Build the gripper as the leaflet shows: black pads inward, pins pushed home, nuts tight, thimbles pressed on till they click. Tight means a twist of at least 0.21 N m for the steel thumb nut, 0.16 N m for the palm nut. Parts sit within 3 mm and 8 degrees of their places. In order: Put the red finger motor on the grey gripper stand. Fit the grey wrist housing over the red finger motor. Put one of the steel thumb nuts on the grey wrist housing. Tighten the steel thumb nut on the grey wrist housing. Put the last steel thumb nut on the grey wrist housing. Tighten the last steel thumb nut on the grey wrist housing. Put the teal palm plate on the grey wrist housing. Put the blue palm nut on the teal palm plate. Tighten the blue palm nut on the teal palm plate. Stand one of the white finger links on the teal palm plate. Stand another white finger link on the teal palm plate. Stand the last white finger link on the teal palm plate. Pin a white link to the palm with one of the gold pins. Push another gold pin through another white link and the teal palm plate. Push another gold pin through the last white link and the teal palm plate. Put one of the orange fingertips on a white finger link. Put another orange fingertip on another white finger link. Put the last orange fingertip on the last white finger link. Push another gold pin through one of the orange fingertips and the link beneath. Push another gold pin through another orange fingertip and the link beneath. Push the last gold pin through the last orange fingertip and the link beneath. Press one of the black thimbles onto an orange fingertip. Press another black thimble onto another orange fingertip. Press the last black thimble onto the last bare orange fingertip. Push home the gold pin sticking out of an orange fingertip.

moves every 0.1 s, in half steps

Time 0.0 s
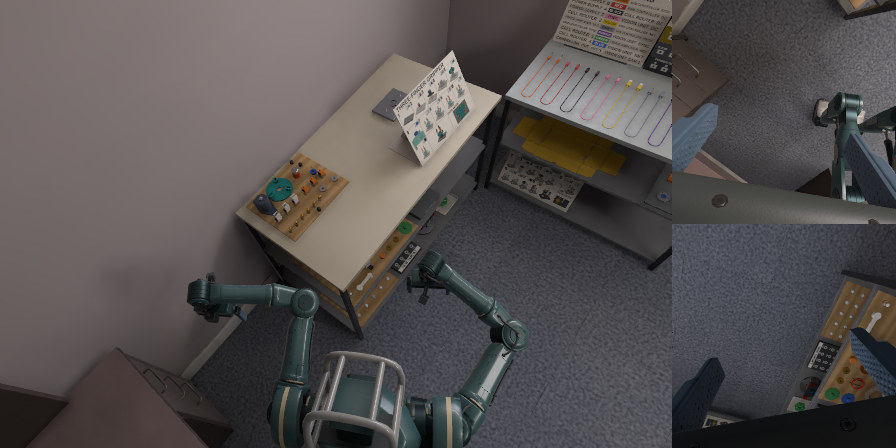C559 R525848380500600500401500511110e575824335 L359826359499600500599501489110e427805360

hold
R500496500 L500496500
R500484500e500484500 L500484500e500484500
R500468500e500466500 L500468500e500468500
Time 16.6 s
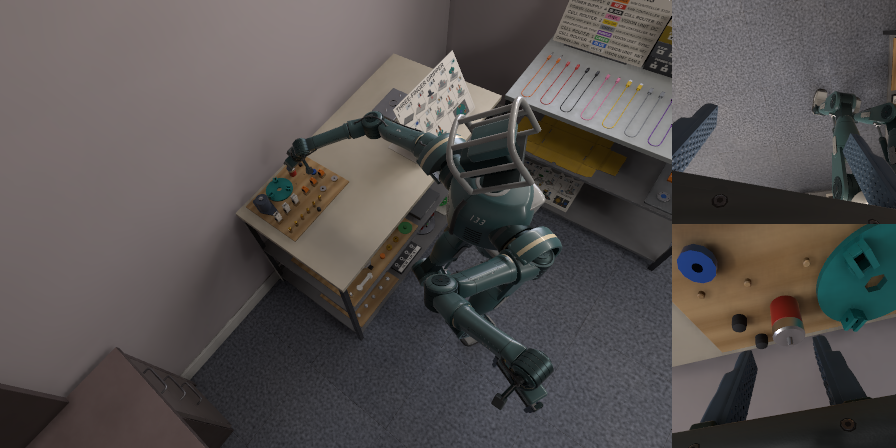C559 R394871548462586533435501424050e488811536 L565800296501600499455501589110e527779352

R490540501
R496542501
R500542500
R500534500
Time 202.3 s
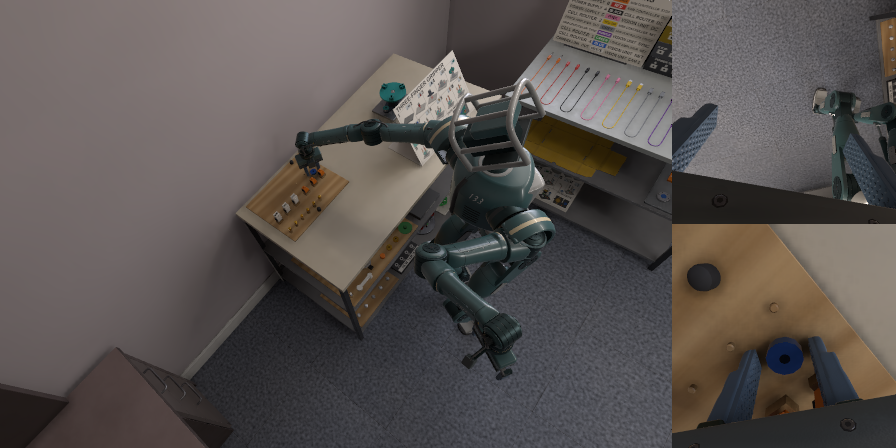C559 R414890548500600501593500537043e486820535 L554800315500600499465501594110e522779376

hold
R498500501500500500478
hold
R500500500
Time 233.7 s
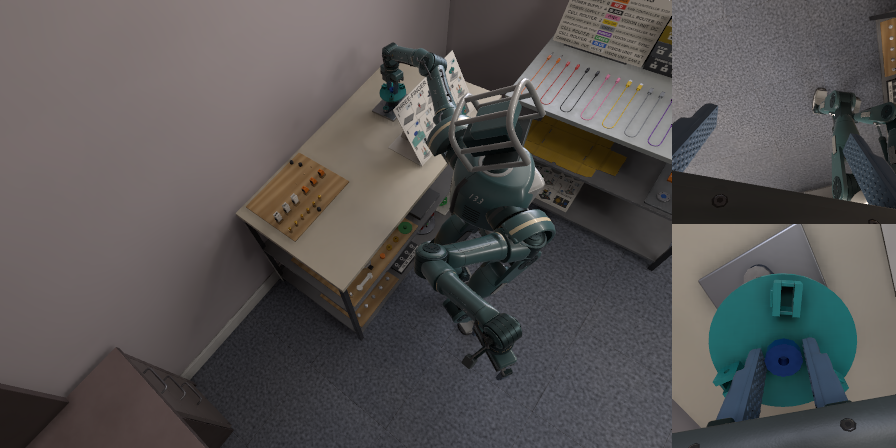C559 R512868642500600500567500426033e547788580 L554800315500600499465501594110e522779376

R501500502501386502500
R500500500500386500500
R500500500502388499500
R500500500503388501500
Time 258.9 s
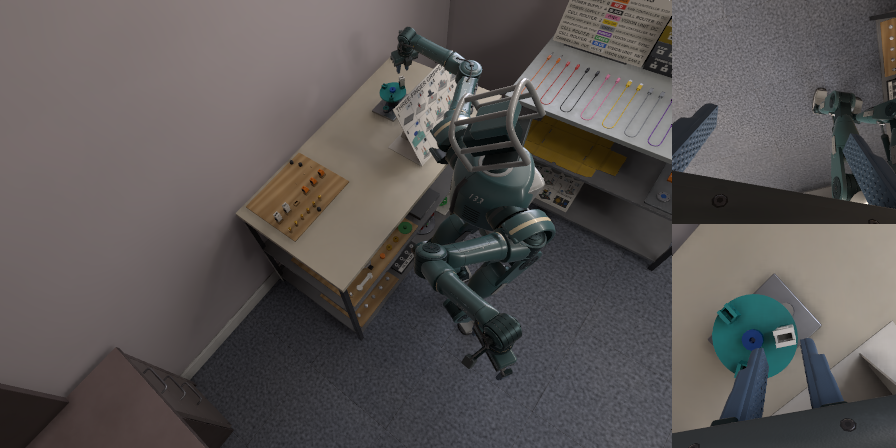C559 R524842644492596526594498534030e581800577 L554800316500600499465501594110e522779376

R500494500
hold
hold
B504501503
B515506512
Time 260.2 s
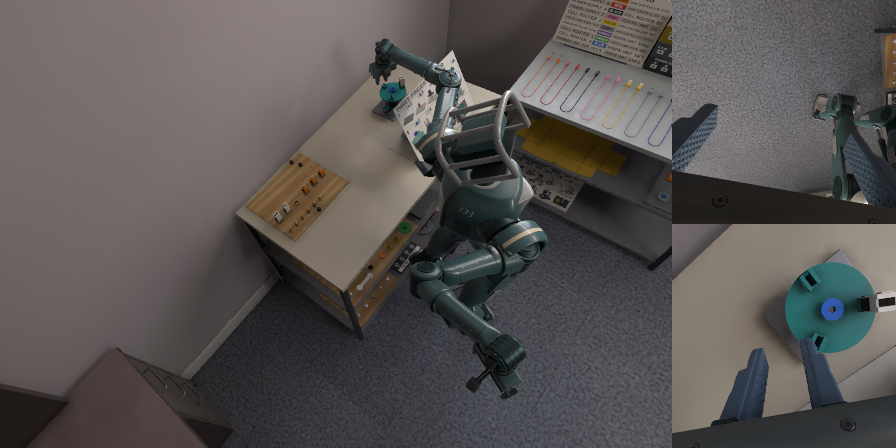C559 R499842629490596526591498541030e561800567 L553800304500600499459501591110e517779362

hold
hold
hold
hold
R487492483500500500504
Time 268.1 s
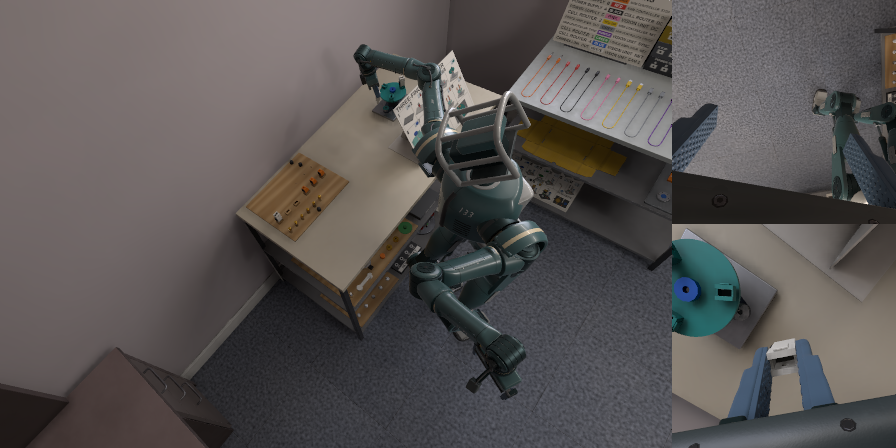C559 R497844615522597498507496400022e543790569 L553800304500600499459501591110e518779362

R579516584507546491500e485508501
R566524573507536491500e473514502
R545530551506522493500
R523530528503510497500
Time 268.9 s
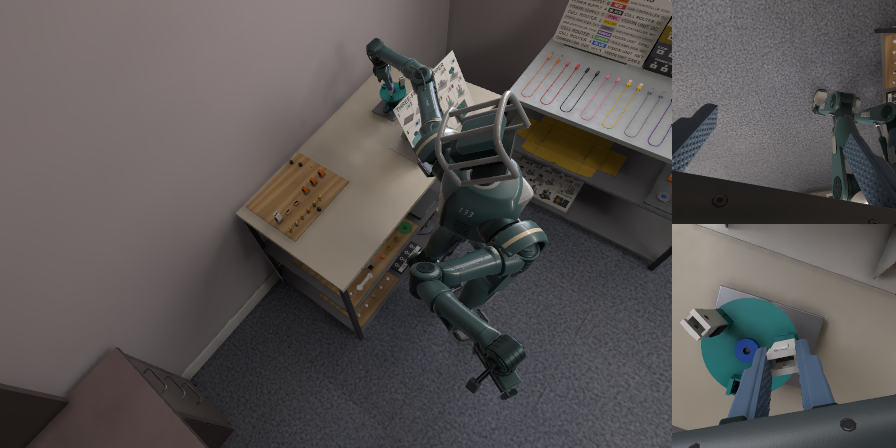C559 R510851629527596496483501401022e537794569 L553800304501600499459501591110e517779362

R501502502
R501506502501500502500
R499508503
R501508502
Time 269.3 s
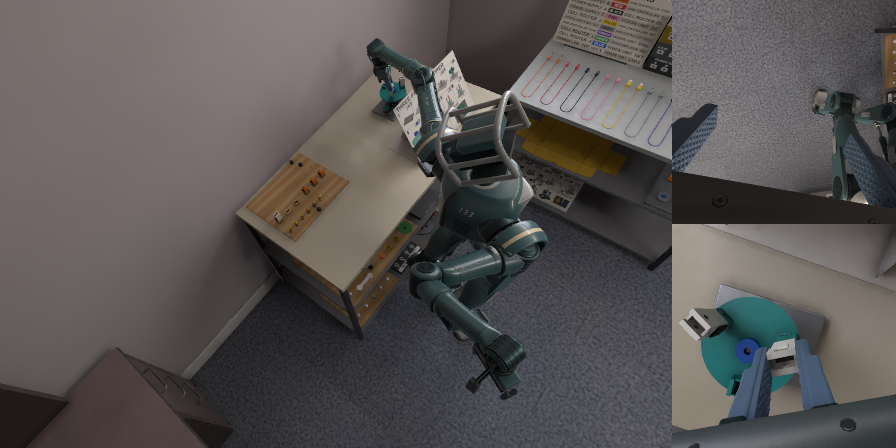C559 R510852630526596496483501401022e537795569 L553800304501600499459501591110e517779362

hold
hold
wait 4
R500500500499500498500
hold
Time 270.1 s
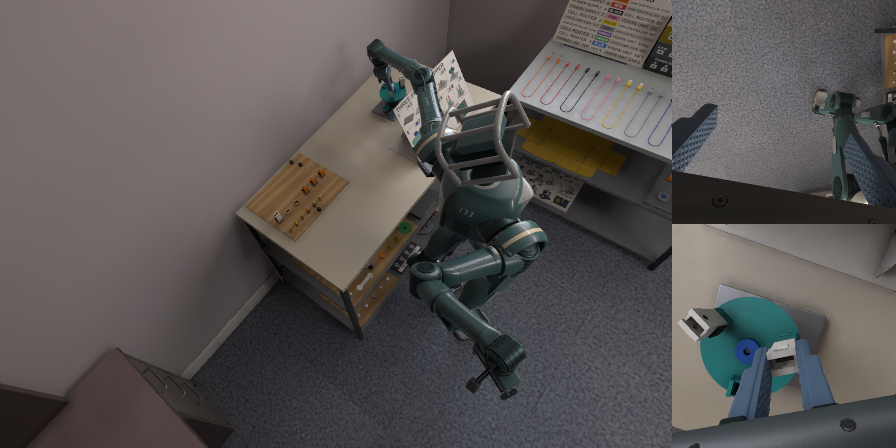C559 R510853630526596496483501401022e537795569 L553800304501600499459501591110e517779362

hold
hold
R500502500
R500506500
R498510501
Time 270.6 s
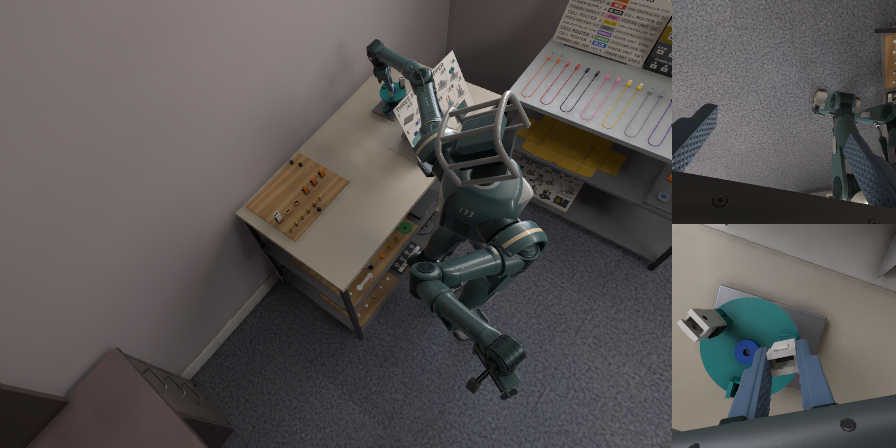C559 R510853630527596496483501401022e536795569 L553800304501600499459501591110e517779362

R498512501
R500512500
R500512500
R500512500
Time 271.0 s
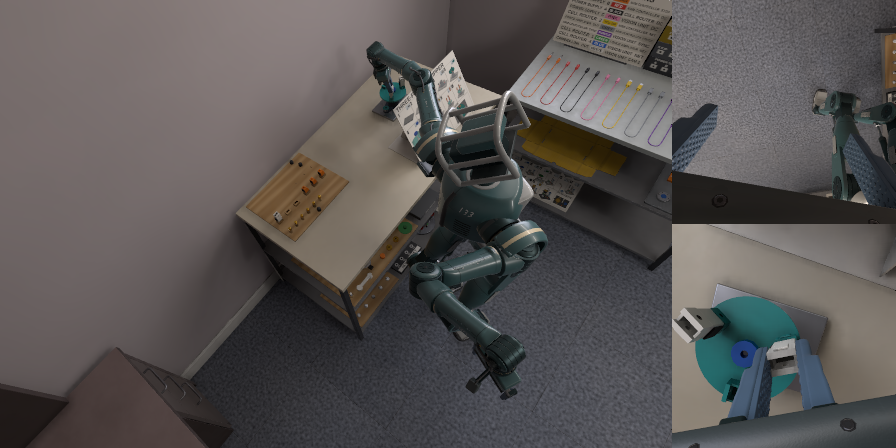C559 R510855630527596496483501401022e536796569 L553800304501600499459501591110e517779362

R500512500
R500508500
R500504500
hold
hold
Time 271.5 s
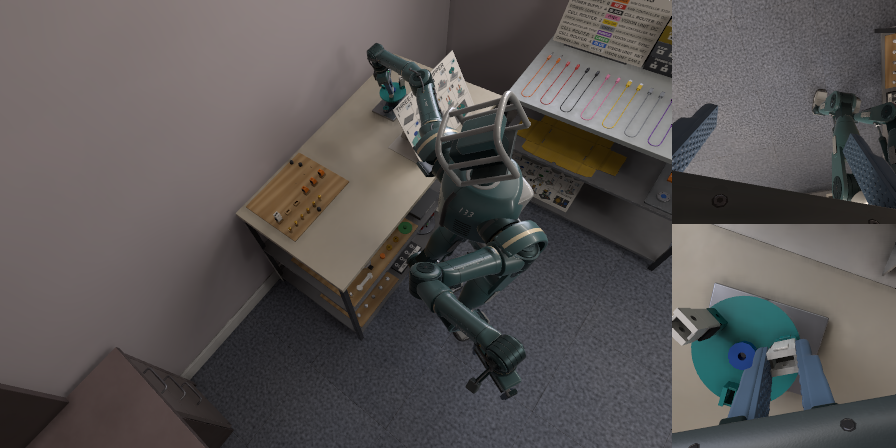C559 R510858630527596496483501401022e536797569 L553800304501600499459501591110e517779362

R500500500500500500514
R500500500500500500508
hold
hold
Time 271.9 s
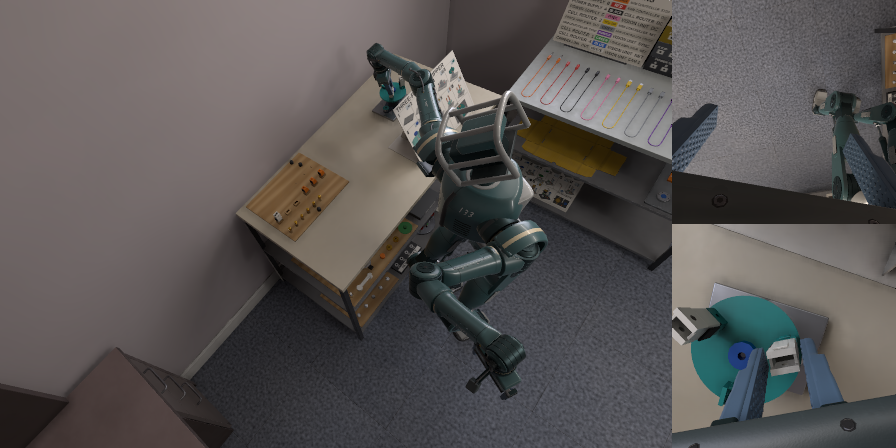C559 R510858630527596496483501401030e536797569 L553800304501600499459501591110e517779362

hold
hold
R496486501
R492470501
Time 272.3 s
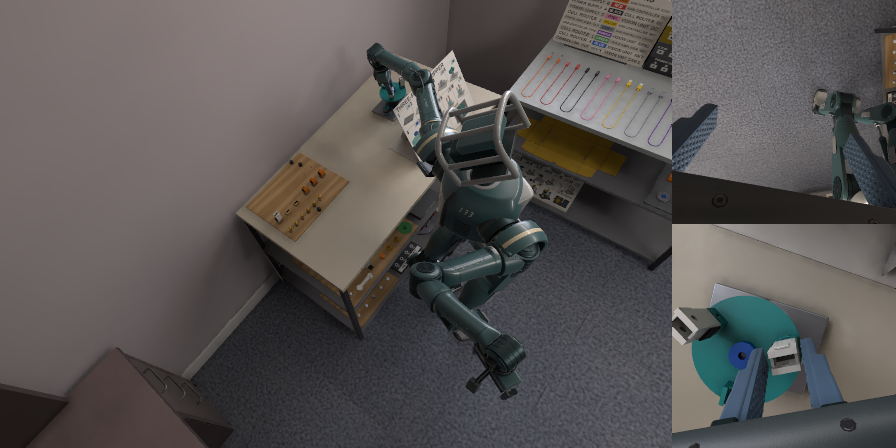C559 R510857630527596496483501401030e536797569 L553800304501600499459501591110e517779362

R486464497
R479466489500496500500
R461474465499488503500
R444484442496478508504e530488501
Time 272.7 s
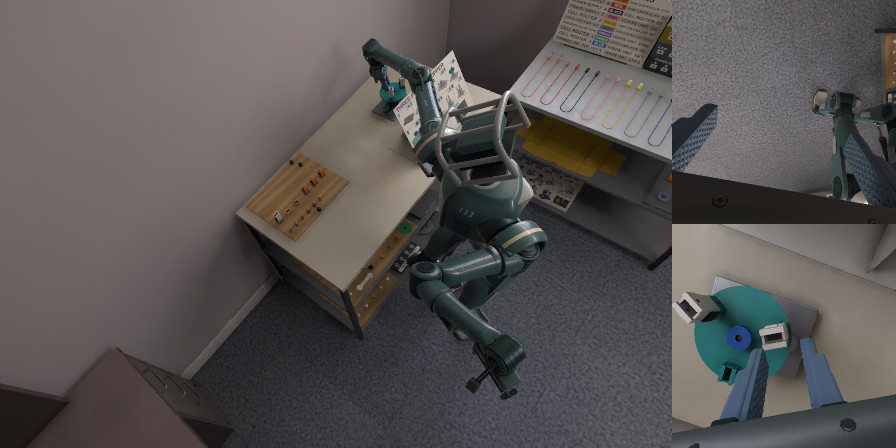C559 R506850628527596497485501401030e536793569 L553800304501600499459501591110e517779362

R425494421495464510500e532498501
R415500410496454512500e525500499
R411504405497448514500e515504501
R413506405497446514500e503508501
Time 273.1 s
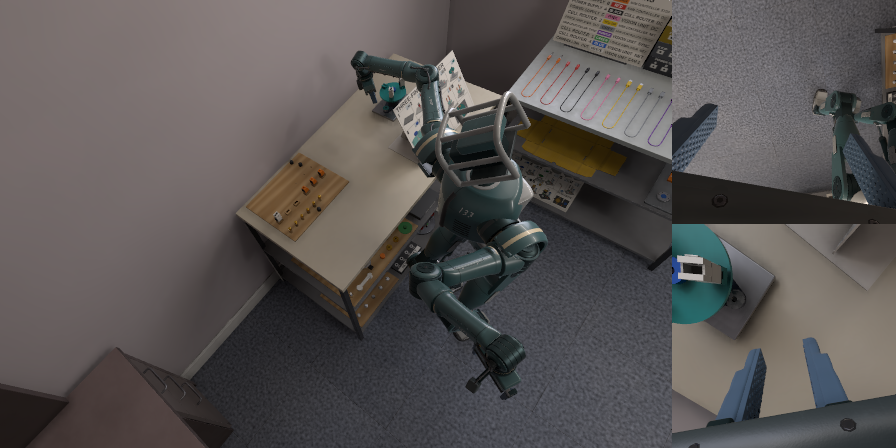C559 R488849609519598502519498402034e541793569 L553800304501600499459501591110e517779362

R411508405499446513500e489504500
R412512403500446513500e481508501
R412510403502446510500e470512501
R413510405502448510500
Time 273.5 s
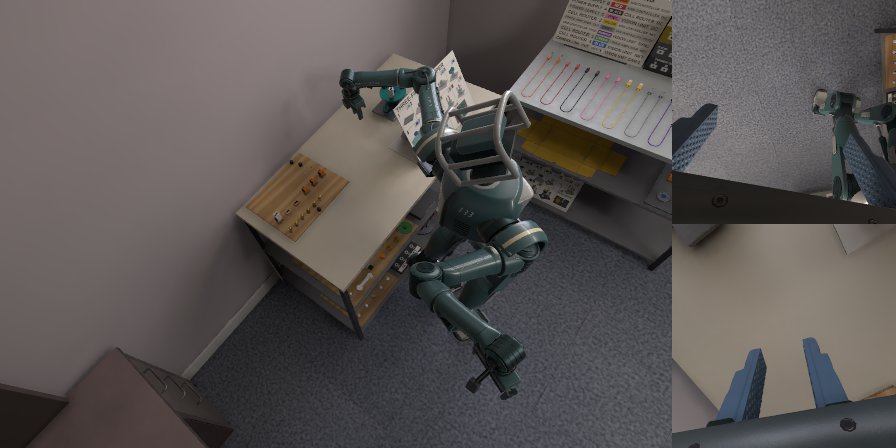C559 R469851588508599508556502417034e537794569 L553800304501600499459501591110e517779362

R413514405504448509500
R412514403505448509500
R415514404507448508500
R415514404509448507500
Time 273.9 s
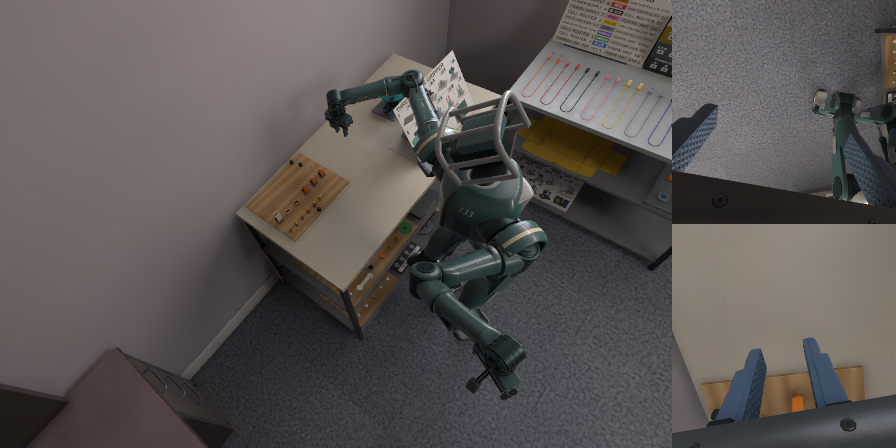C559 R450854568498599513583509444034e525796568 L553800304501600499459501591110e517779362

R413514405509448507500
R413514405511448507500
R415514404512450504500
R415516404512450504500
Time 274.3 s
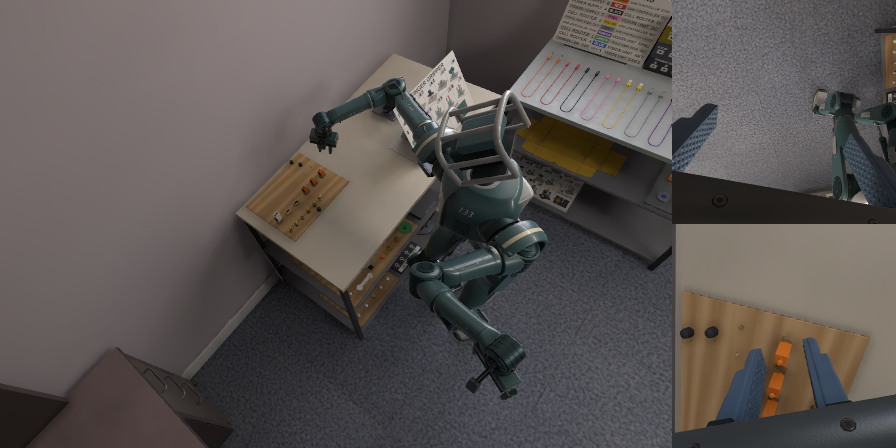C559 R431857548489598518597515481034e508799562 L553800304501600499459501591110e517779362

R415516404514450503500
R415516404517450504500
R415518404517450504500e419518439
R415520406518450502500
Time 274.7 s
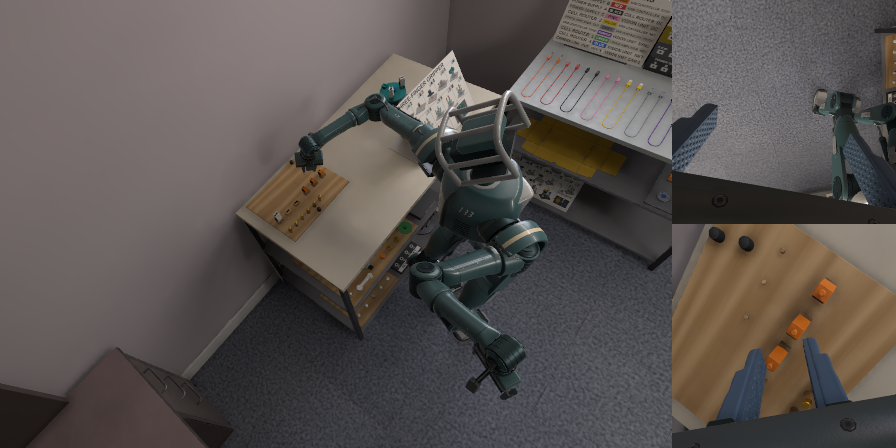C559 R413862527479595523597516519034e489805550 L553800304501600499459501591110e517779362

R413516405520450503500
R415520404522450502500
R415522406523448500500
R416524408525450499500
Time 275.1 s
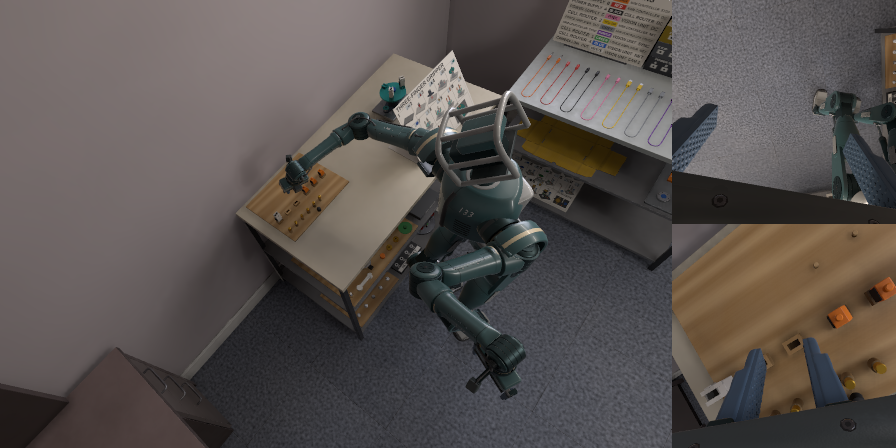C559 R395866507470591528583510556034e474809531 L553800304501600499459501591110e517779362

R419526411523456500500
R427528419520464501500
R445530439513476501500
R464528462509488501500
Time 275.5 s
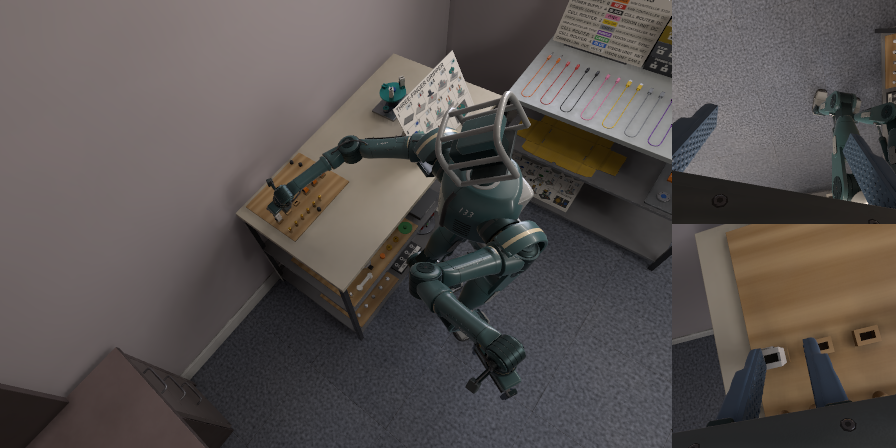C559 R379872490463587532565500576034e465812507 L553800304501600499459501591110e517779362

R484516485
R495504498500498500500
R499500503
hold
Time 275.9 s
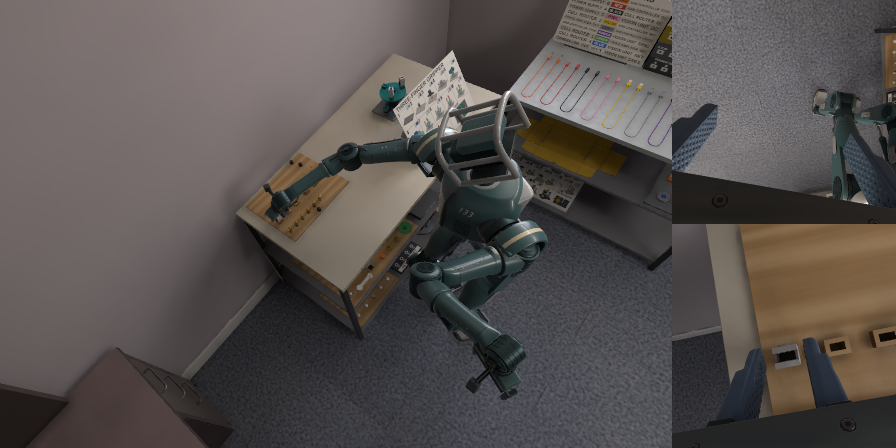C559 R377874488462587532563499578034e464813502 L553800304501600499459501591110e517779362

R500504500
R499514503
R499526503
R499530503
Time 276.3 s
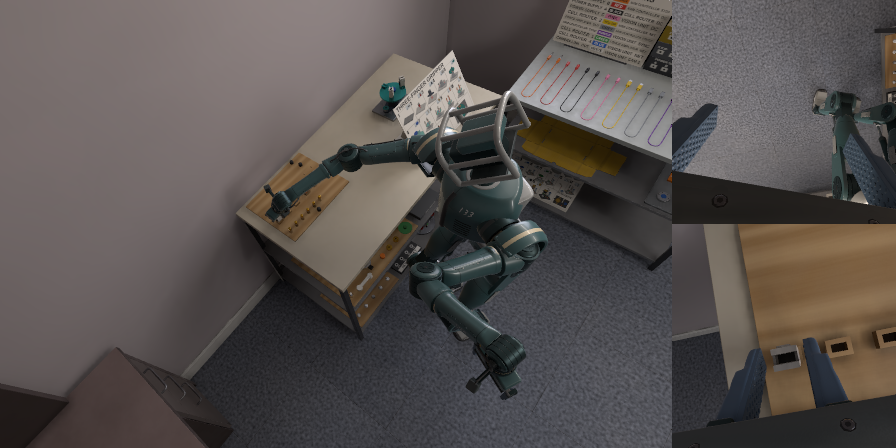C559 R377877488462587532563499578034e464815502 L553800304501600499459501591110e517779362

R501524502
R500512500
hold
hold
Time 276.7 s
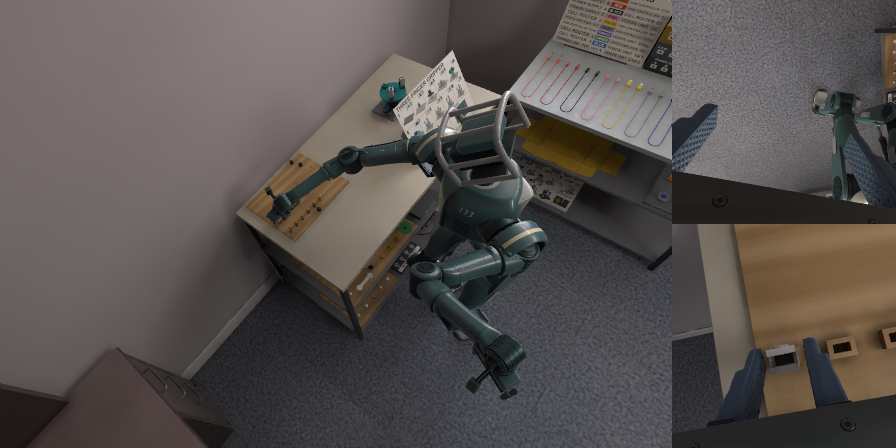C559 R377880488462587532563499578034e465816500 L553800304501600499459501591110e517779362

R500500500498500501481
hold
hold
hold
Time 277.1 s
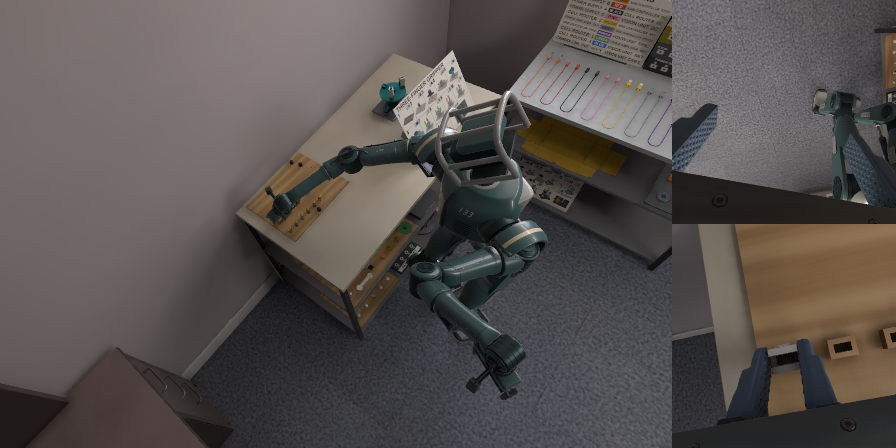C559 R377880488462587531563500578024e465816501 L553800304501600499459501591110e517779362

hold
hold
R500500500501502497515
R501500502501502497505
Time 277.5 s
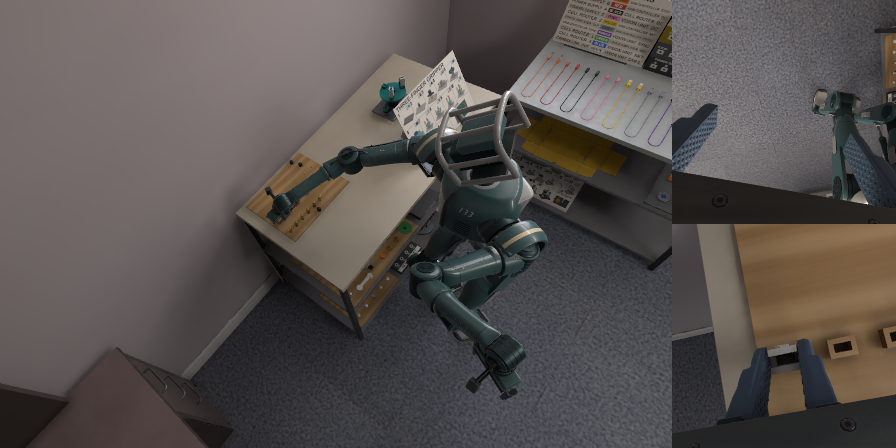C559 R377880488463587532564499577029e465816500 L553800304501600499459501591110e517779362

R503498501
R503494501
hold
hold
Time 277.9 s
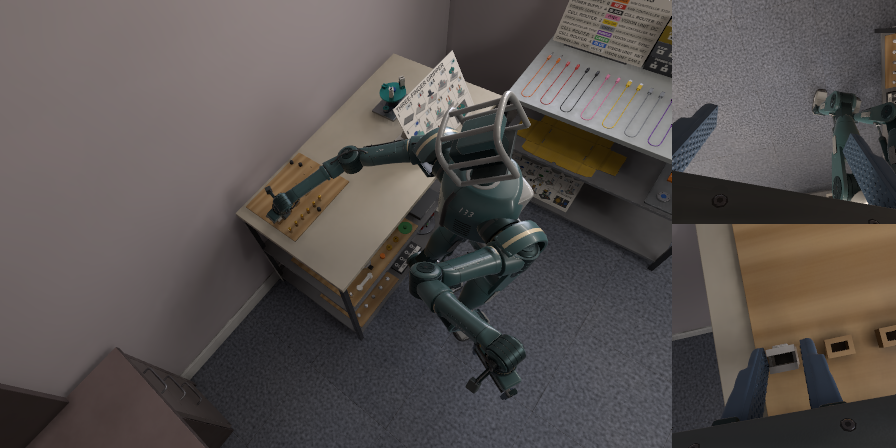C559 R377879488463587532564499577029e465816501 L553800304501600499459501591110e517779362

R499500498502500499485
hold
R500500500
hold
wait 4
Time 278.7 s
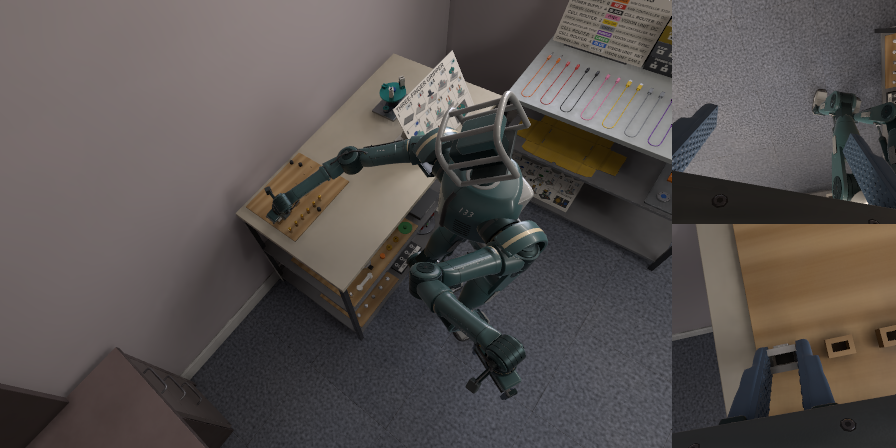C559 R377879488463587533564498577022e464816500 L553800304501600499459501591110e517779362

R501498502
hold
hold
R501500502500500500500
hold
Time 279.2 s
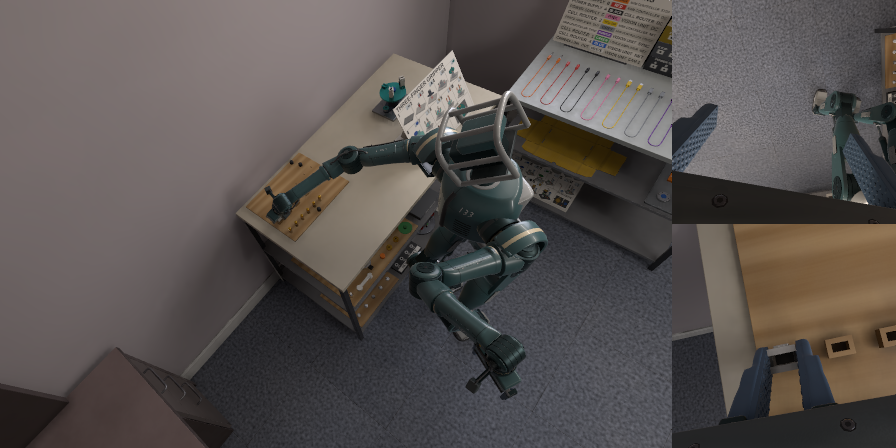C559 R377879488463587532563498577022e464816501 L553800304501600499459501591110e517779362

R501498502
R501486502
R501472502
R503456501
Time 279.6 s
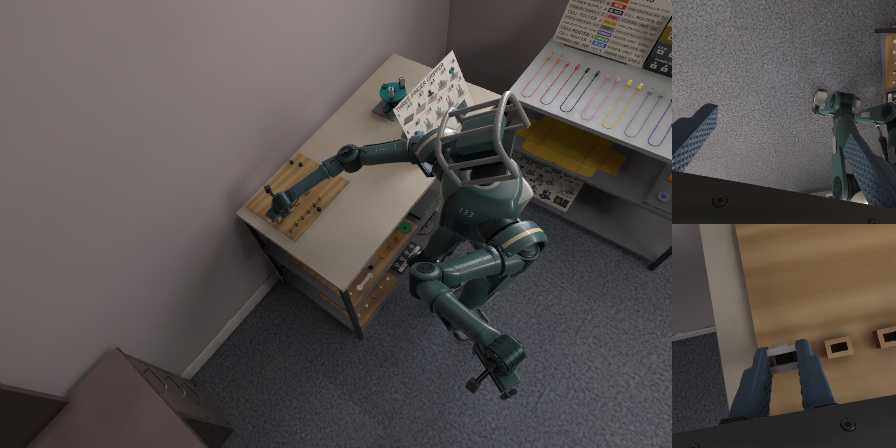C559 R377876488463587532563499577022e464814502 L553800304501600499459501591110e517779362

R502444499
R499422498
R499408498
R500404500
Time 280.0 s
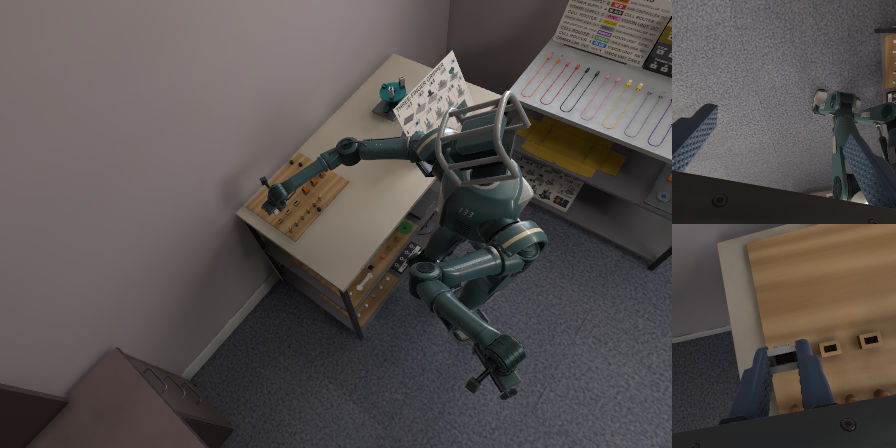C559 R377863488463587532563498577022e464807505 L553800304501600499459501591110e517779362

R500414500
R500436500
R500458500
R500480500
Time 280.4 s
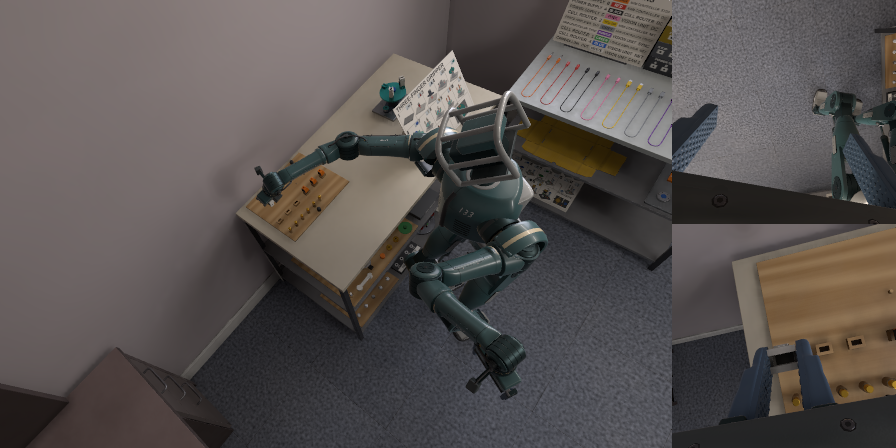C559 R377846488463587532564498577022e464801505 L553800304501600499459501591110e517779362

hold
hold
B499500500
R500500500 B493496496
B483490490
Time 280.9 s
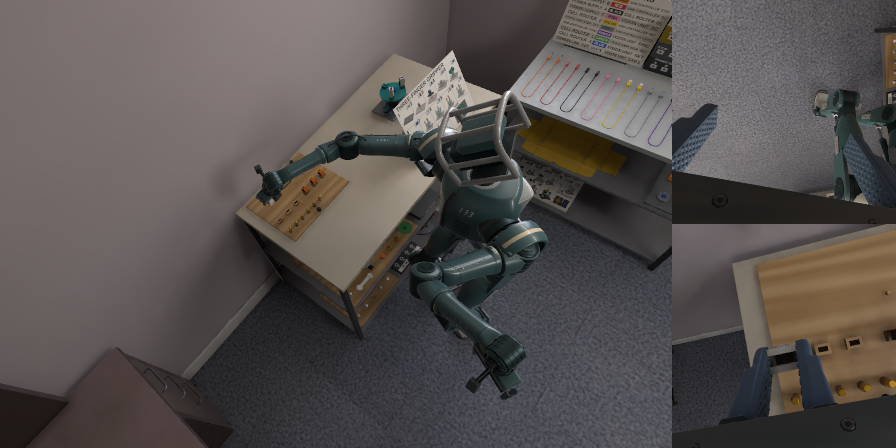C559 R378845489463587533564498577022e465801507 L553801304501600499459501591110e518779363

B471484482
B460478476
B451474471
B446471468
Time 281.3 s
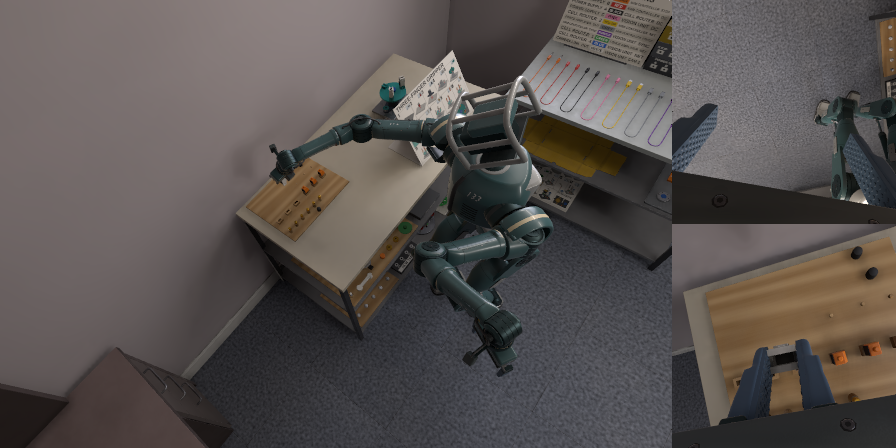C559 R392845517465587535569498573022e480801528 L555800320501600499465501594110e523779381

B445470467
B446471468
B450474471
B457477474
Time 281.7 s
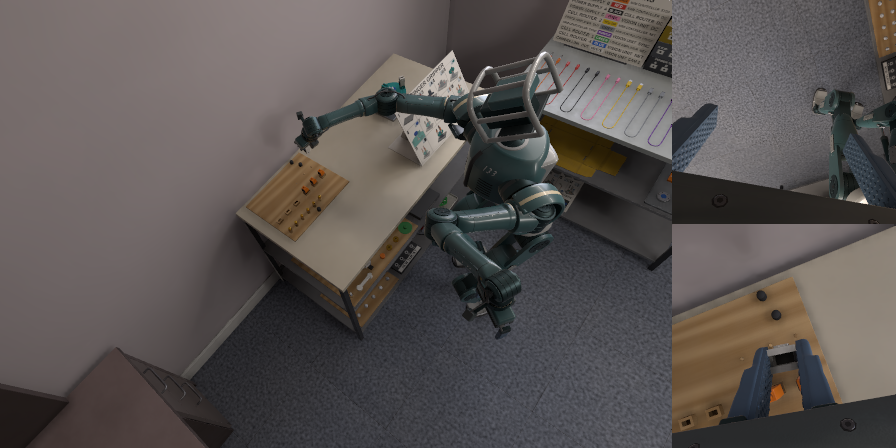C559 R417845555469587538575499566022e505801557 L560800344500600499474501597110e534779407

B467482480
B479488487
B491495494
R498500497
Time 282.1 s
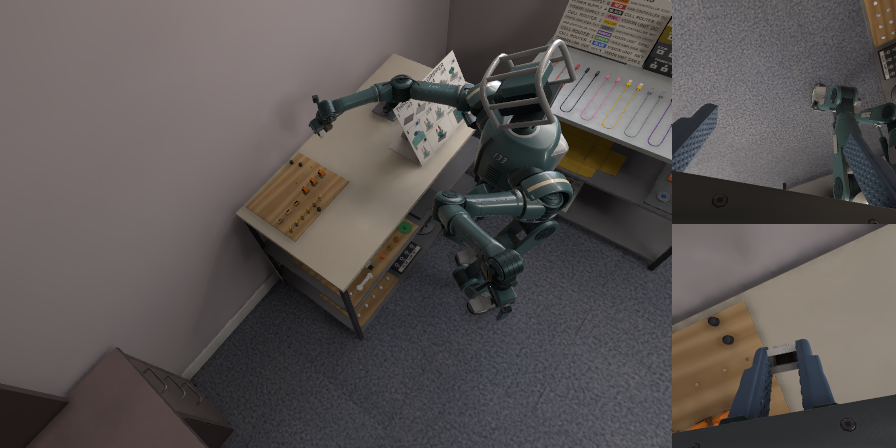C559 R429845571470587539578499562022e517801570 L563800354500600499478501598110e539779418

hold
hold
hold
hold
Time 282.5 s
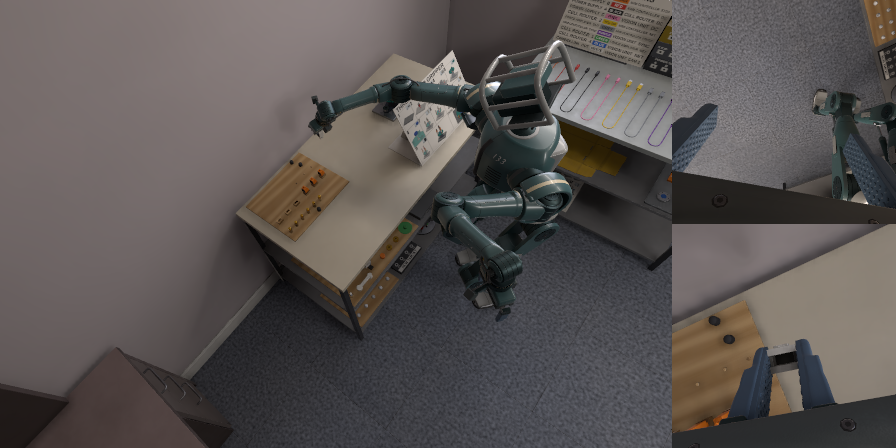C559 R428845570470587539578498562022e516801569 L562800353500600499478501598110e539779417

hold
R513488513499496498500
R528476529500488496500
R549474554496472490500
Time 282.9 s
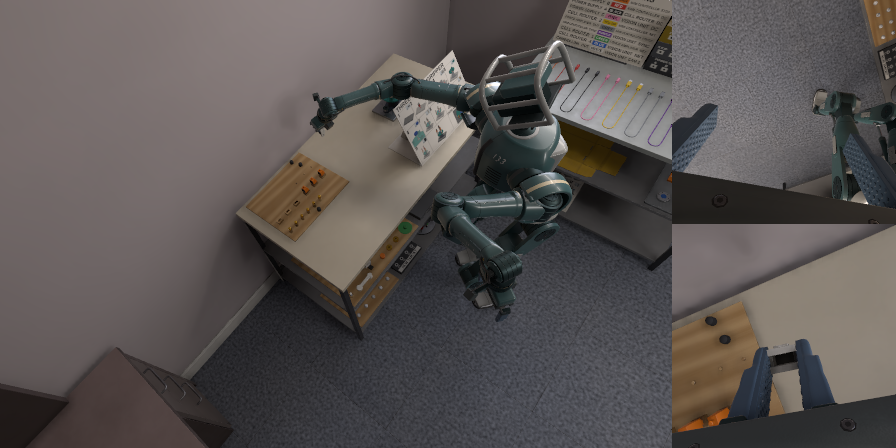C559 R431843573470587538576497565022e519800574 L562800353500600499478501598110e539779417

R565482572493456485500
R577488584492446484500
R582494588492442484500
R585496588491442487500
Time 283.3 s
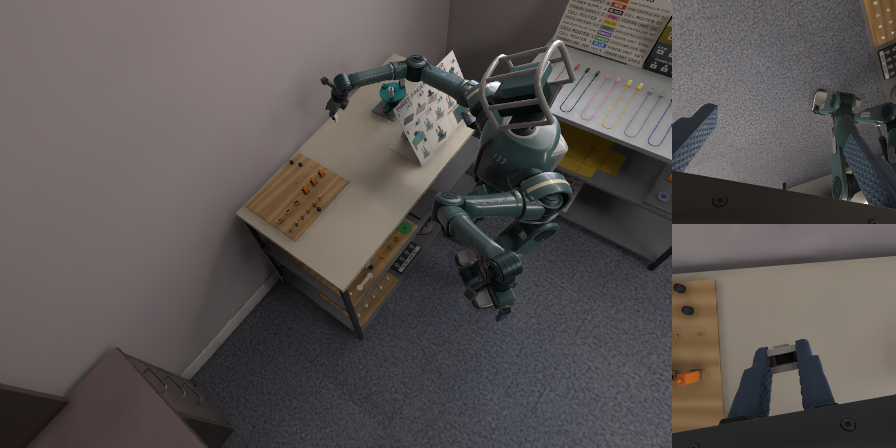C559 R446840589469592522547494588022e535800597 L562800353500600499478501598110e539779417

R583498589491442489500
R583500589491440494500
R582502588493440497500
R583504589493442500500
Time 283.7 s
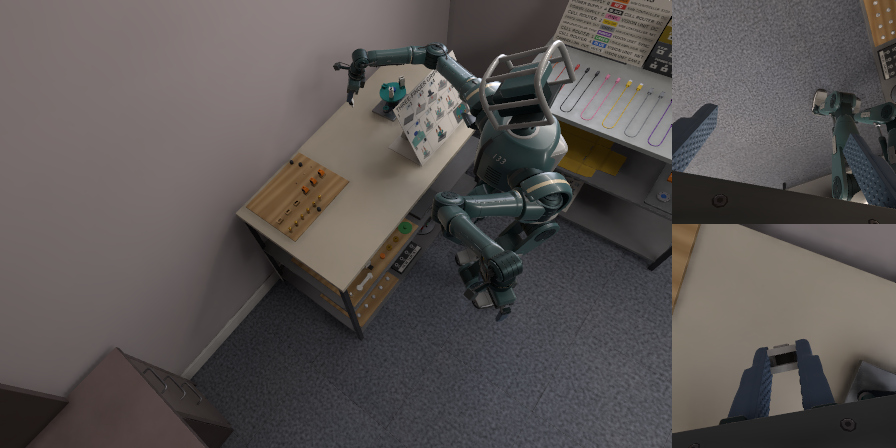C559 R464840608468595503505499600022e555800611 L562800353500600499478501598110e539779417

R583506589494442502500
R583506589493442504500
R584508587493440507500
R582512588493440512500
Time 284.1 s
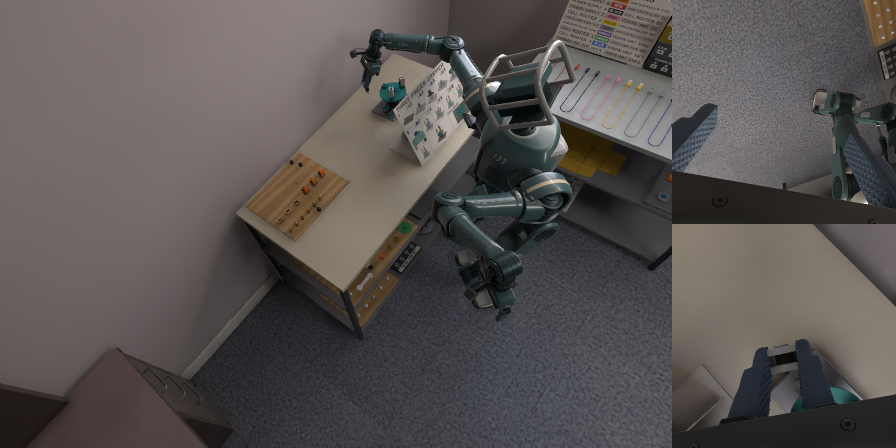C559 R482841627468593484463504593022e571799616 L562800353500600499478501598110e539779417

R582516588494440513500
R577518584494444516500
R569522575495450518500
R552526555499466513500
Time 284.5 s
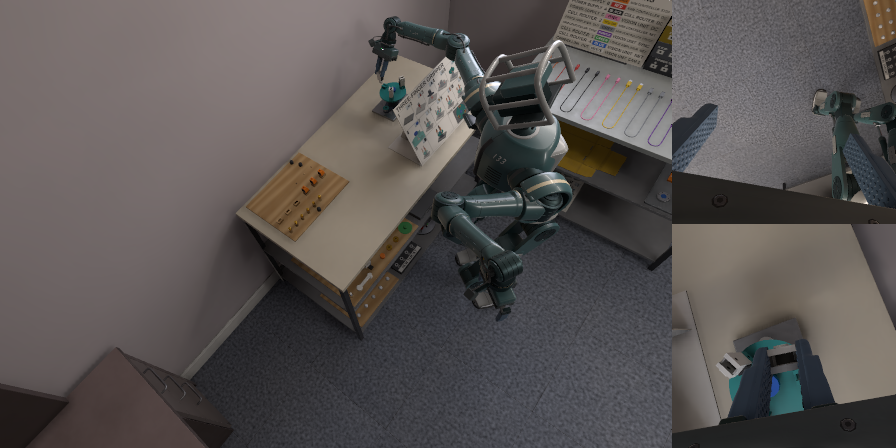C559 R499845645467588466430501571022e575799617 L562800353500600499478501598110e539779417

R531526534499482506500
R514516515
R505506504
R500500500503500501500
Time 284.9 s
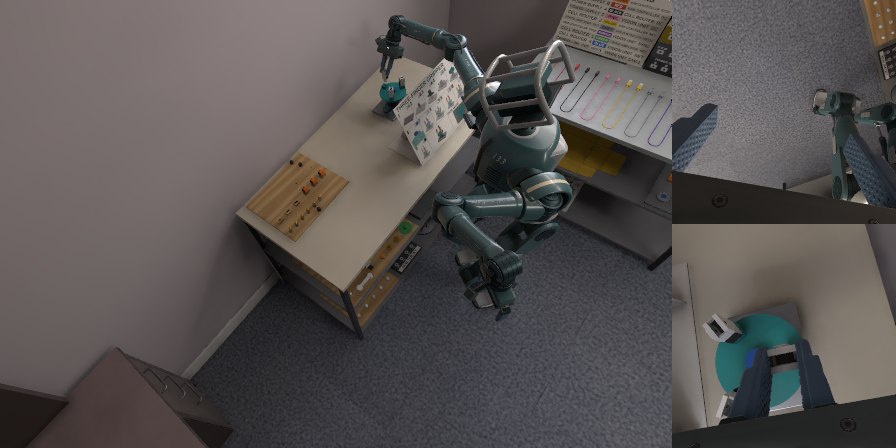C559 R503848649468587463424500565022e574800616 L562800353500600499478501598110e539779417

hold
R500500500500500500500
hold
hold
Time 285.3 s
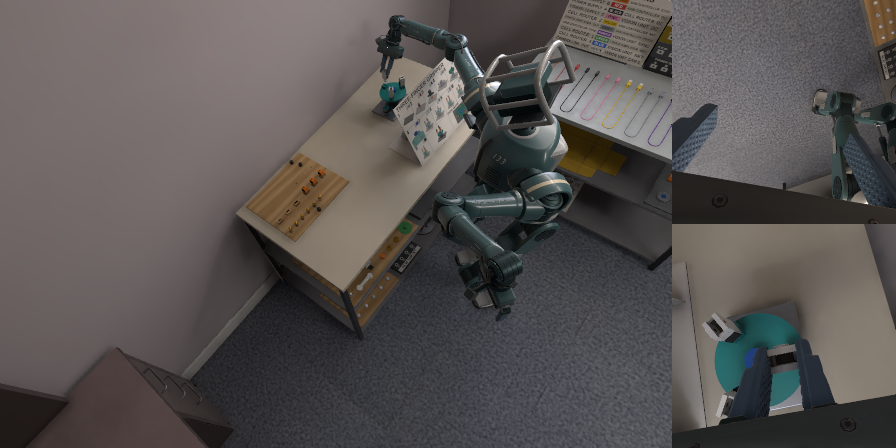C559 R503848649468587463424500565022e574800617 L562800353500600499478501598110e539779417

hold
hold
R499500498
R498502497
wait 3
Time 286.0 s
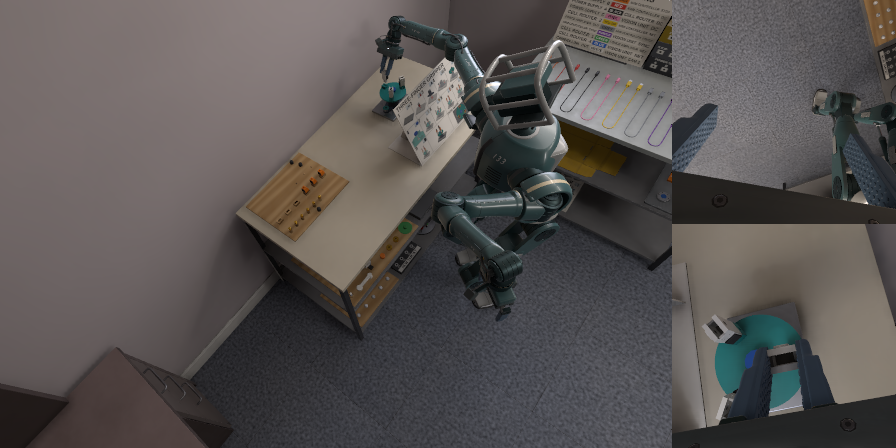C559 R503848649468587463424500565022e574800617 L562800353500600499478501598110e539779417

R497504499
R496510500
R494514502
R496514500
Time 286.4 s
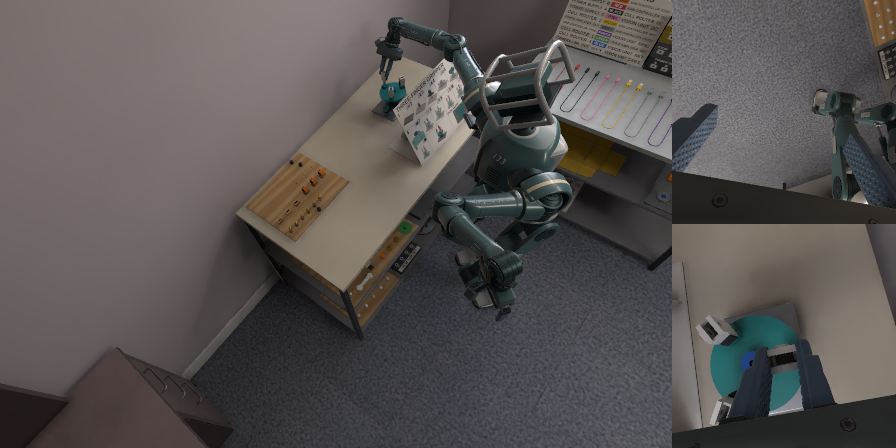C559 R502850649468587463424500565022e573800616 L562800353500600499478501598110e539779417

R496514500
R496512500
hold
R500502500
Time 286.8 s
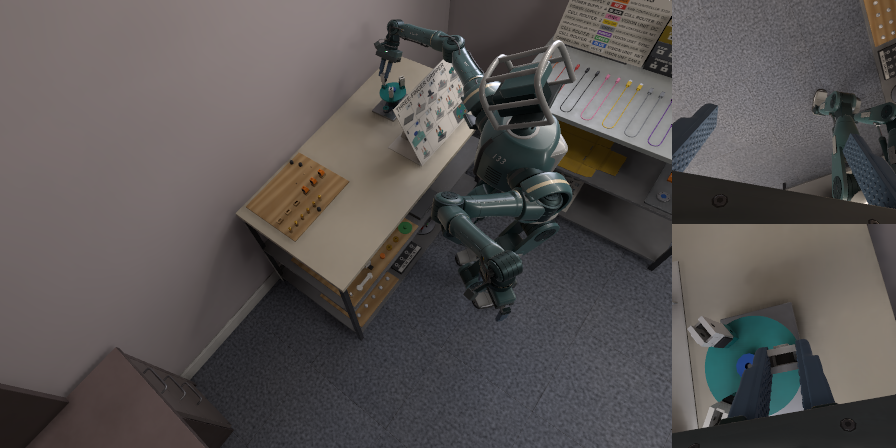C559 R502852649468587463424500565022e572800616 L562800353500600499478501598110e539779417

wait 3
R501500502
R503500501
hold
hold
